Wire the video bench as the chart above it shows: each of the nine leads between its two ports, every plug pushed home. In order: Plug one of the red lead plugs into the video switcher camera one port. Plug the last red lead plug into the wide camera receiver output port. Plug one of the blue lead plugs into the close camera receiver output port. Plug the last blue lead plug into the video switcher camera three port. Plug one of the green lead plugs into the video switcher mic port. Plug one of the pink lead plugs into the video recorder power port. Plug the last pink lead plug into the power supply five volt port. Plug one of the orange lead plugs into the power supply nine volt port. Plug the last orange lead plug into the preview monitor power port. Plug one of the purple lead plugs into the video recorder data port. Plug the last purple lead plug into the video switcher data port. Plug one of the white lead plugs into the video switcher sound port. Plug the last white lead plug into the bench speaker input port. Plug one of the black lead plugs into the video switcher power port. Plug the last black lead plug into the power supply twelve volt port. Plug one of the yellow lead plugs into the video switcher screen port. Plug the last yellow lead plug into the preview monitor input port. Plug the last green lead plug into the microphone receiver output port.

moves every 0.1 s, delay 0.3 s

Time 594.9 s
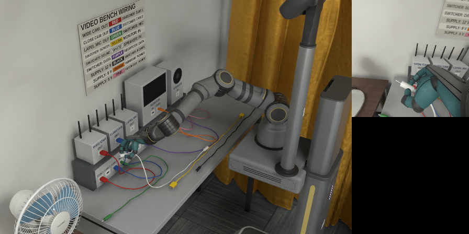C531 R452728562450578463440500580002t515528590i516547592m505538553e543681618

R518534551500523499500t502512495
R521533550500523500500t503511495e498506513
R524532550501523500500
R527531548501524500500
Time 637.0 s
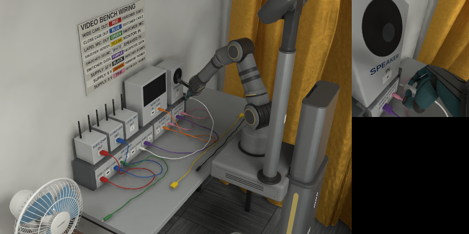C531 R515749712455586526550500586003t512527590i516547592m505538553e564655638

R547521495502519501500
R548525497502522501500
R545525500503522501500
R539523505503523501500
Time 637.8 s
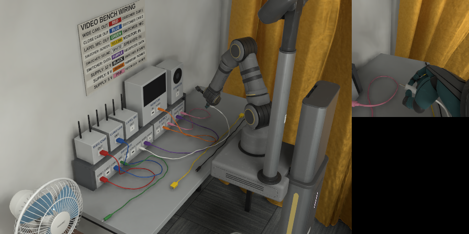C531 R543759708466583544577499563002t512527590i516547592m505538553e566655639

R523521516503523501500
R519527517502522501500e493529528
R514533519502522501500
R511538520502522501500
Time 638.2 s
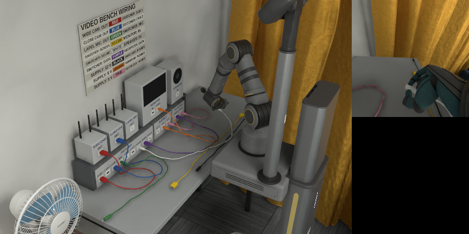C531 R554766713478581554592499539002t512527590i516547592m505538553e563661646

R508539520502521501500i500495497
R506535515501516501500t501506498i501494496
R504528510501511501500t501507497i501493496m500500499
R502519505t501508497i502492496
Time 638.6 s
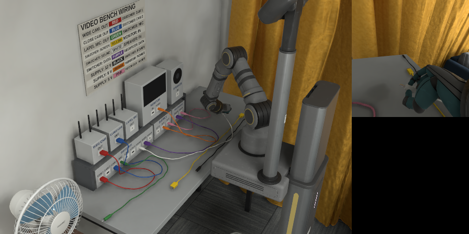C531 R560777720493580560599499513002t512527590i516547592m505538553e560672656

R501511503t501507497i501493496
R500505501t502504499i500496498
hold
Rt502505498i501495497
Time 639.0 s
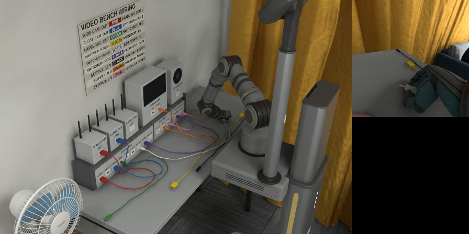C531 R562787724502579562600500496002t511527590i516546592m506538553e557684663

Rt501506498i501494497
Rt501507497i502493496
R500500500t501508497i502492495
hold
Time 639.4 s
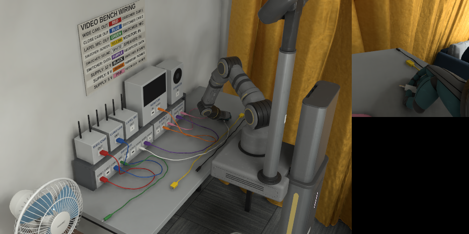C531 R562788724502579562600500496002t512527590i515547592m506538552e557685663

Ri500493496
hold
R500500500
hold
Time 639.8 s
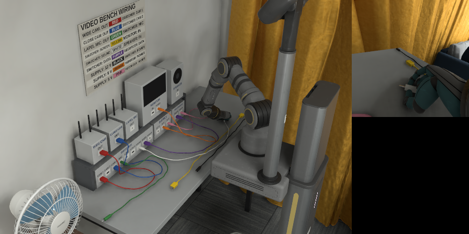C531 R562788724502579562600500496002t511528590i517546591m506538552e557685663

hold
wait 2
Rt501509496i501492495
R500501500
R499502500t501504498i501496498
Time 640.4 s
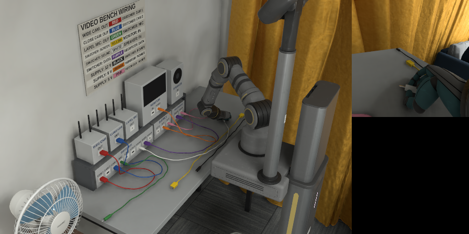C531 R562788724502579562600500496002t511527590i516546591m506538552e557685663

Rt501500500i501500500
Rt500499500i500501500
hold
R499499501t500499500
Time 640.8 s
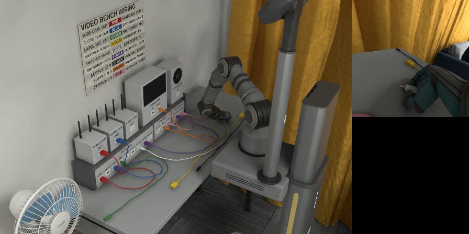C531 R562788724502579562600500496002t511527590i516546591m506538552e557685663

R499496500t499499501i500500499
R499489500t499493501i499508500m500500502
R500480499t501492501i499510500m500499505
R500471496t503495500i499508500
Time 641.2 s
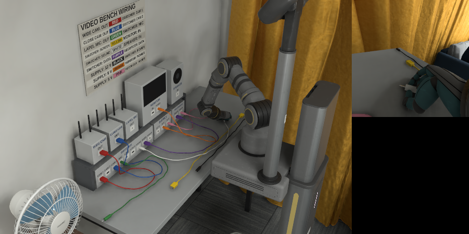C531 R562788724502579562600500496004t511526589i516548591m506538552e557685663

R500464491t503501500i499502500m500500505
R499466483t502503500i500499500m500500505
R498474475m500500504
R498488471m500500503
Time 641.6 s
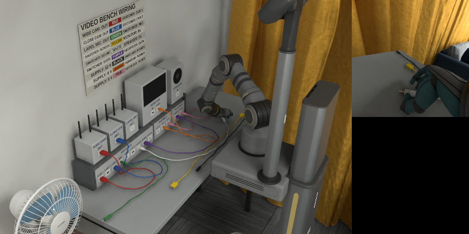C531 R562783724502579562600500497015t512519591i515557591m506537556e558680661

R498502472
R498511479
R499513488
R499509495
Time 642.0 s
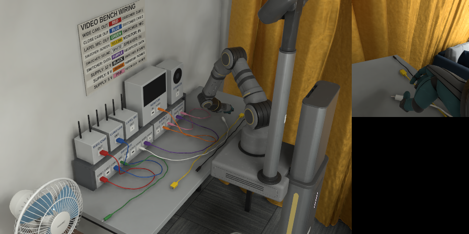C531 R561773716502579562600501497012t514522591i515556591m505537562e560671655

R500505499
hold
hold
hold
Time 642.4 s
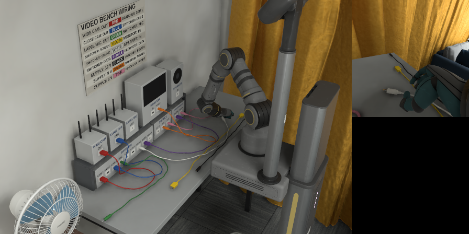C531 R561777711502579562600500496012t514522591i515556591m505537562e558672655

R500502503500498500500
R501504506500496500500
R503509512500492500500
R504512516500488500500
R505515520500486500500
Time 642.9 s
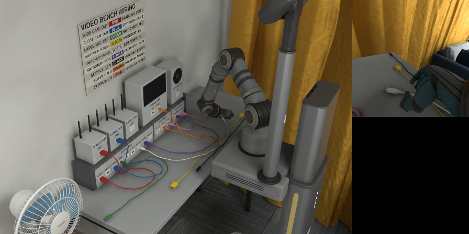C531 R561777711502579562600500497012t514522591i515556591m506537562e558672655

R504516520500485500500
R504515517500488500500
R502514512500492500500
R501512508500496500500
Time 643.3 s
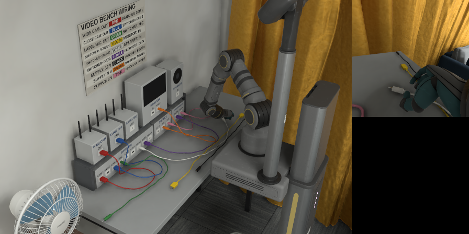C531 R562781716494579561600500509012t514522591i515556591m506537562e558674657

R500510505500498500500
R499507503
R499505502
hold
